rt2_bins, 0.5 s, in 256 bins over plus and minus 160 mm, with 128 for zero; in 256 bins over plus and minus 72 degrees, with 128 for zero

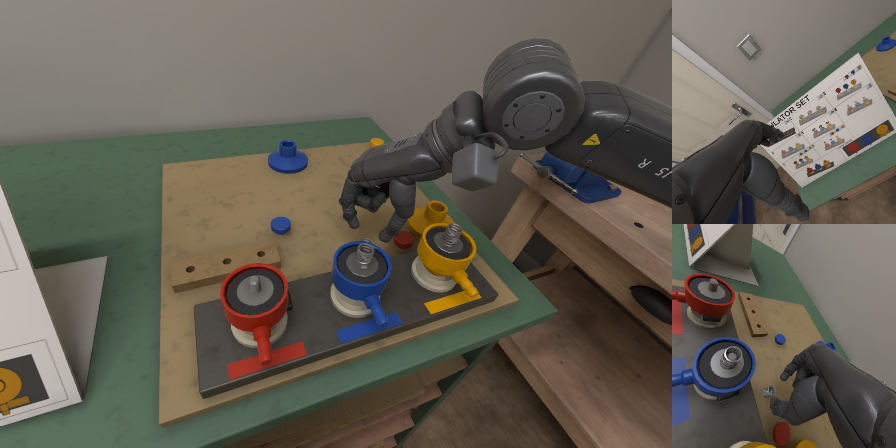R 460 -209 63, 0 0 -100, 75 67 0, 16, tips 15 25 125, 15 69 125, 6 44 74, -10 40 66, -21 39 59. L 329 401 333, 0 0 -100, -100 0 0, 96, tips 15 12 123, 21 -106 124, 4 -106 125, -13 -107 122, -28 -104 102. Base. Head -22 30. Camera 203 -33 345, 66 -32 -68, -36 -93 9

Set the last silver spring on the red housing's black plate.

0 127 129 122 128 128 128 213 128 128 128 128 128 128 128 128 128 128 128 128 128 128 128 128 128 128 128 128 128 0 128 128 128 128 128 128 128 128 128 128 128 128 128 128 128 128 128 128 128 128
